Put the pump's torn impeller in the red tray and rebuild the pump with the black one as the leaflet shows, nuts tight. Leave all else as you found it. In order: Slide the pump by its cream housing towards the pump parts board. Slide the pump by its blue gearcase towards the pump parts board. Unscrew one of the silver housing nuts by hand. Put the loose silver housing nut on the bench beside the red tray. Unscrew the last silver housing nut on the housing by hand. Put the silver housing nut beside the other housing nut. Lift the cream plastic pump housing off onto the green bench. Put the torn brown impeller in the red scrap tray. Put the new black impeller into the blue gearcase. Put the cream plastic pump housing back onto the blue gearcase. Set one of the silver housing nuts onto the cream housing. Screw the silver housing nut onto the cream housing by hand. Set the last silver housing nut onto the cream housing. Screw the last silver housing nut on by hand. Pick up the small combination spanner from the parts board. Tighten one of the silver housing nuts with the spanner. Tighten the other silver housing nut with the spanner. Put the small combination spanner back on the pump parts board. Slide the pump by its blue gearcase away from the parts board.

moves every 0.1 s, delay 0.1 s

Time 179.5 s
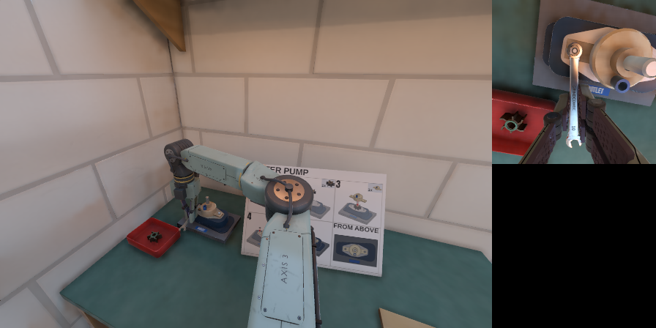C527 R449618381500600499598500479010e521564328

hold
Re500512503
Re500525506
Re499533507
Re496536507
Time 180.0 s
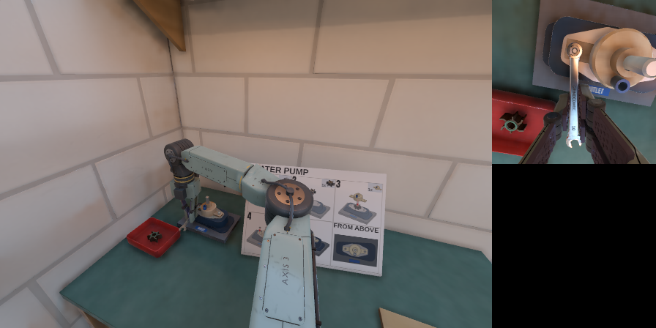C527 R449618381500600499598500479010e521568329

Re494538506
Re491538505
R499500500500500500500
hold
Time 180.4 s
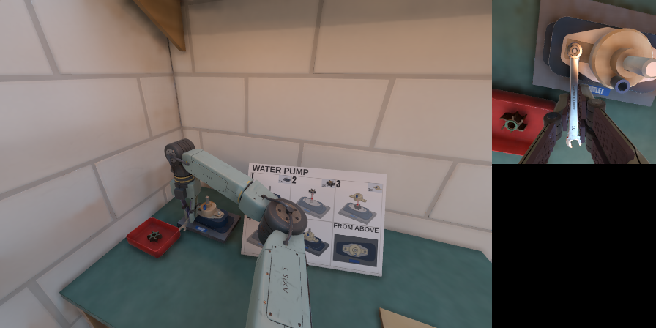C527 R449618381500600499598500479010e518585331

R499500500500502500500
R495500502500509500500
R491500503500518500500
R487500506500526500500
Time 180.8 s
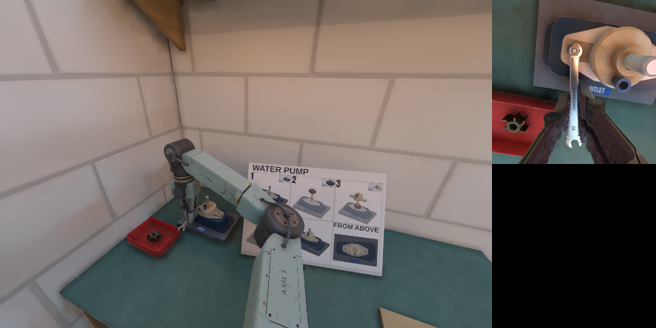C527 R447618381500600498595500470010e516584332

R486500508500530501500e490484501
R486500510500532501500e489472501
R487500512501533501500e488477501
R488500514501533500500e486487500
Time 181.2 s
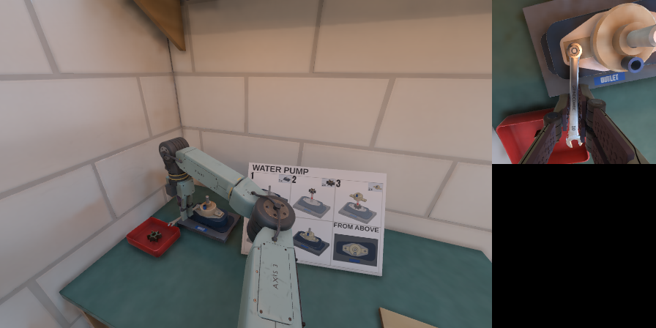C527 R442618384499600498578499437010e512578332

R490500515501532500500e484494501
R492500516501533500500e484498501
R493500517501533500500
R495500518501534500500
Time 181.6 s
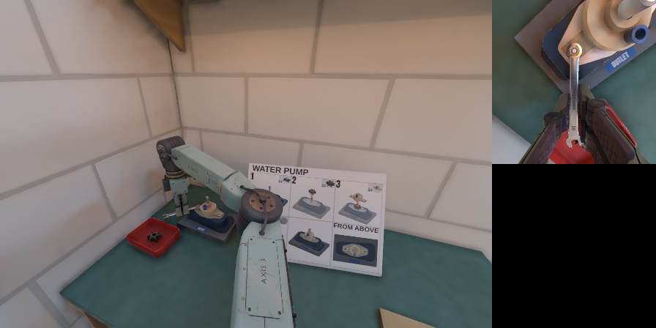C527 R438618390499600498536499407010e503575333

R497500519502534500500
R500500519502534500500
R502500519501534500500
R504500519501534500500
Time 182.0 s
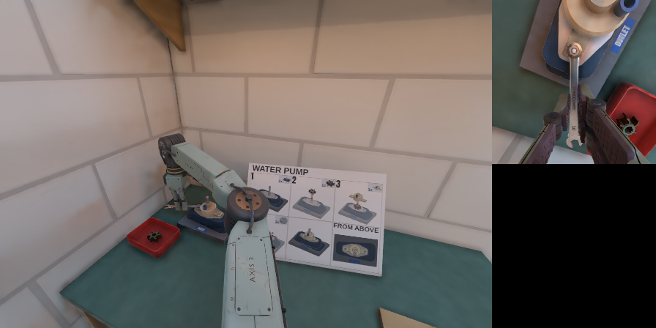C527 R437618397498600499496499400010e498574333

R505500517502532500500
R507500516502530499500
R507500514501528499500
R507500511501521499500
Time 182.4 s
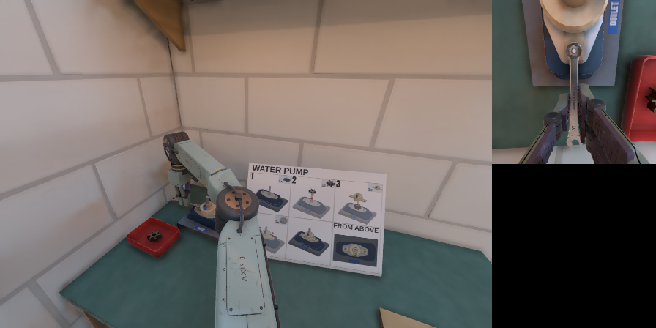C527 R438618403498600500455499411010e493574332

R505500508501515499500
R504499506501513499500e496504500
R503499506502512499500e494517502
R503498506502512500500e487527501
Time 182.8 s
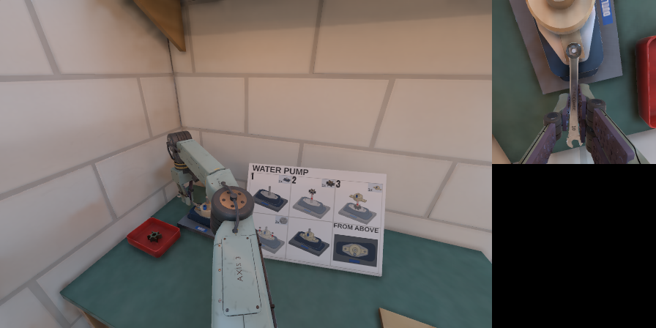C527 R440618406498600500437499422010e491574332

R503498506501513500500e480530500
R505499506501514500500e480527499
R506500506501514501500
R507500506501515501500
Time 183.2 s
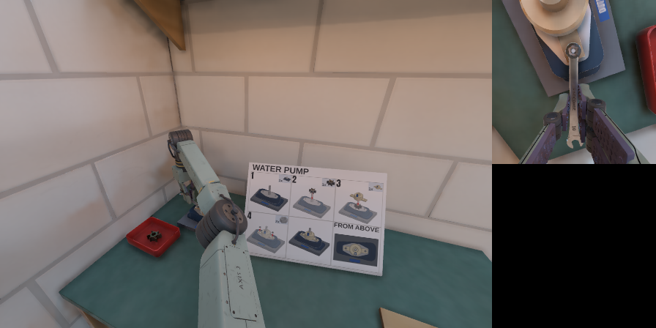C527 R441617407499600500427500431010e483585332

R508500507501517500500
R507500506501515500500
Re488505497
hold
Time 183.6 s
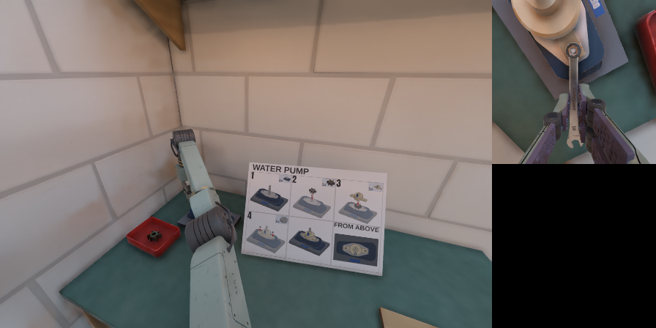C527 R443617409499600500419499442010e478587331

hold
R502500502501503500500
R499500499501496500500
R496500496501488500500e507505502
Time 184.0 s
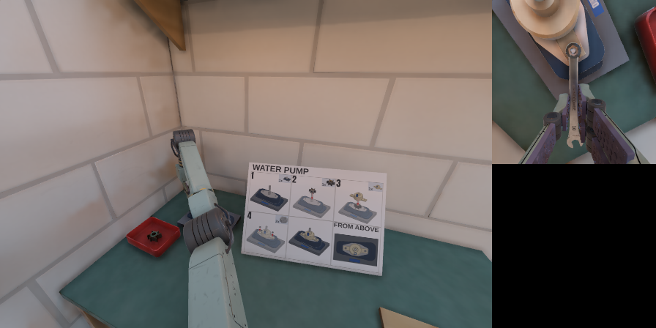C527 R443617409499600500418499443010e478588331

R496499496501489500500e508502503
R498498498500494500500e507497501
R500495500
R500491500500499501500
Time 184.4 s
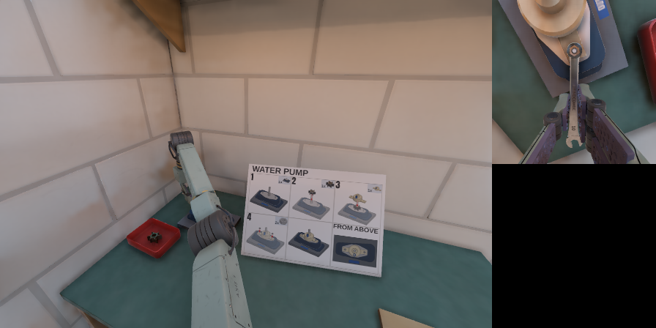C527 R442618408499600501425501433010e480589331

R498488497500494501500
R495489495500487500500
R492489491500478499500
R490487487500470500500
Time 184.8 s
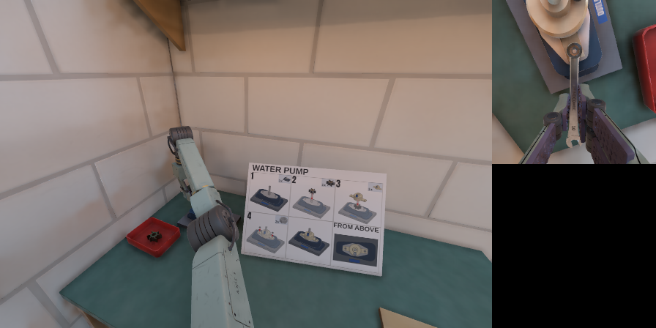C527 R441613407499600501432500427010e480586331

R491485483500463500500
R493484480499459500500e525483503
R496484477499457500500e528483503
R499484476499456501500e528486502
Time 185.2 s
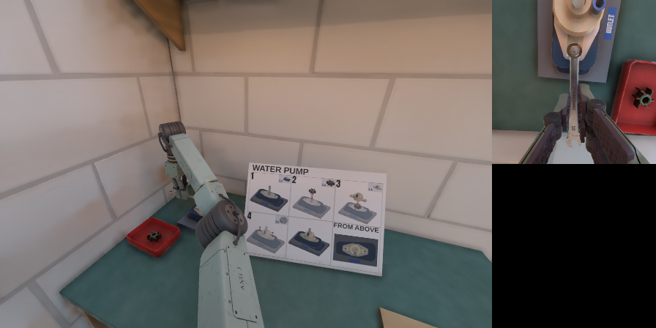C527 R437607399500600501482501402010e490581333

R502485477499456501500e528486500
R506485478499456500500e529479498
R509486479499458500500e529474497
R511488482499461500500e528473495
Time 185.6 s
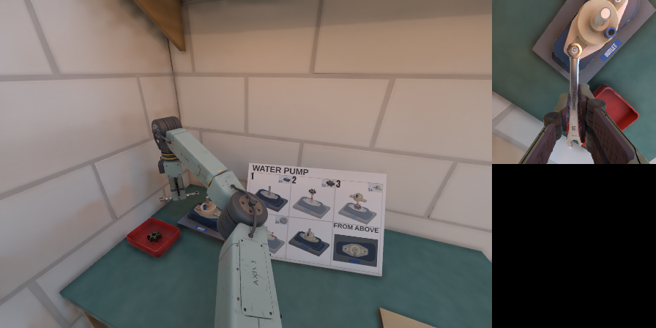C527 R438601389499600501544501410010e502573332

R511491486499467501500e523476495
R510494490499473501500e519479494
R506496494499485500500e509486496
R503498498499494500500
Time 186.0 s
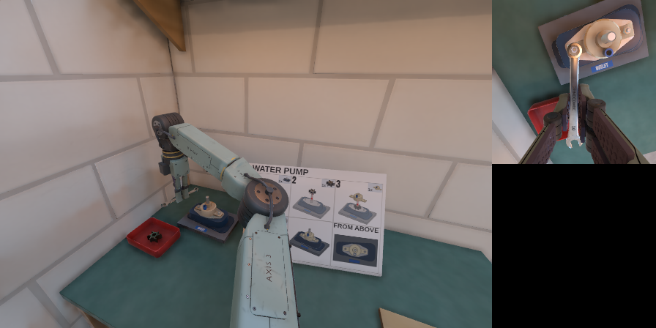C527 R442598384499600499578500437010e509565330

hold
hold
R512500491500493500500e518491495
R525500480501485500500e538484489
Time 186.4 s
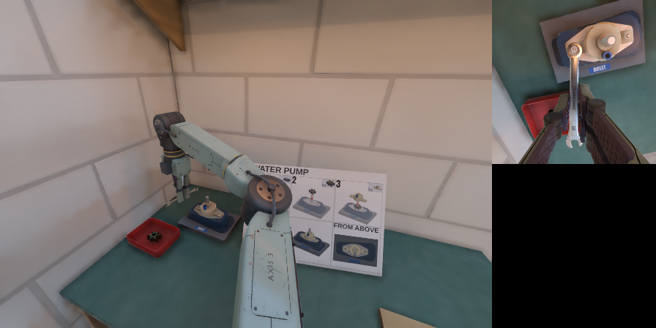C527 R443598383499600498580500439010e512564329

R540501469500477500500e555485482
R548504462499471500500
R552507460499469500500e562500475
R553509458499468500500e561499469
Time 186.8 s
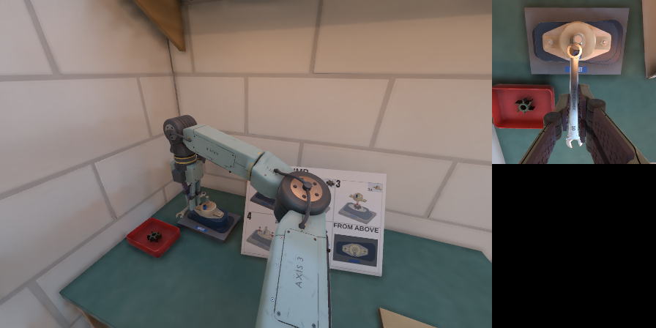C527 R459599371500600500595500470010e536560321

R553511458499468500500e558503466
R551513459499468500500e553504463
R552515460498468499500e550502458
R552514459499469499500e547506455
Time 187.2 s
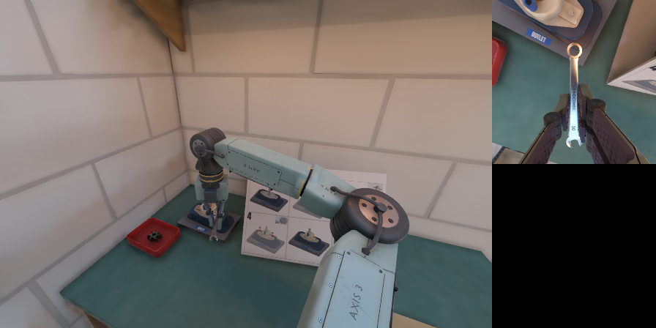C527 R479604355499600500599501510010e554561310

R552514459499469500500e545504448
R552514459499468500500e541510446
R553515459499468499500e537507440
R551515460499469499500e533511438
